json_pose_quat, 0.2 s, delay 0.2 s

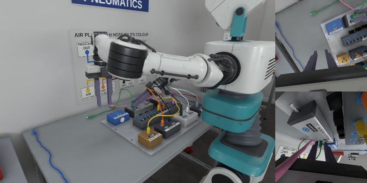R 502 165 61, 41 68 -60, -84 54 4, 27. L 419 422 172, 0 0 -100, -28 -96 0, 35. Base. Camera -167 799 462, 67 -66 -33, -70 -71 1
{"right": {"position": [0.502, 0.165, 0.061], "rotation": [0.381, -0.422, 0.790, 0.228], "gripper": 0.027}, "left": {"position": [0.419, 0.422, 0.172], "rotation": [0.001, -0.990, 0.142, -0.001], "gripper": 0.035}, "base": [0.000, 0.000, 0.000]}

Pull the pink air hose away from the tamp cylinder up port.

{"right": {"position": [0.498, 0.131, 0.085], "rotation": [0.372, -0.398, 0.814, 0.200]}, "left": {"position": [0.419, 0.421, 0.172]}}
